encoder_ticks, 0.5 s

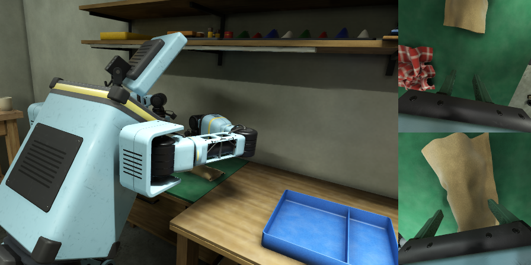R joints 121 25 -89 95 89 -90 -16, 525 -85 39, 0 0 -100, 100 -7 0, 104. L joints 126 36 -83 99 95 -96 -29, 525 153 110, -1 -5 -100, -100 5 0, 39. Torso joints 320. Base. Camera -428 -712 513, 81 53 -27, 56 -83 5
3428,2331,1035,3133,3055,1019,1871,104,3477,2456,1106,3175,3133,958,1718,39,320,0,0,2048

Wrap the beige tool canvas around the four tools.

3418,2331,1006,3132,3042,1052,1871,104,3478,2456,1106,3176,3134,957,1718,39,320,0,0,2048
